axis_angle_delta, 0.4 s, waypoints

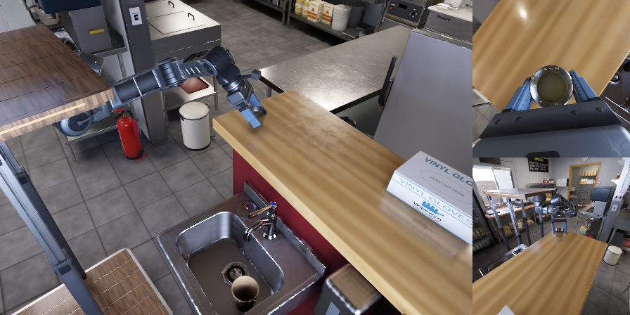R 784 -398 1296, 37 -47 -81, -79 -62 0, 71. Camera 151 -1045 1915, 48 57 -67, 77 -64 0

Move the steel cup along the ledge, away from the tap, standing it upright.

position: 0.3 1.2 -1.5; rotation: 0.46 0.85 0.25 0.2; gripper: 6.9
